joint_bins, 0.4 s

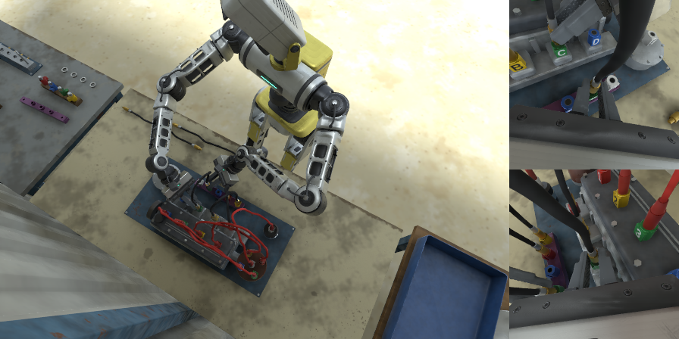R joints 71 16 -81 59 117 -55 -66, 544 55 101, -2 76 -65, 100 3 1, 14. L joints 77 32 -108 120 16 -66 89, 449 23 81, 70 -29 -66, -39 -92 -1, 14. Torso joints 463. Base. Camera 613 421 1176, -28 -27 -92, -70 71 1

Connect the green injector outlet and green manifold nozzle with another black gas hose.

127 125 127 122 127 126 126 0 125 128 127 126 125 130 128 0 128 128 128 128
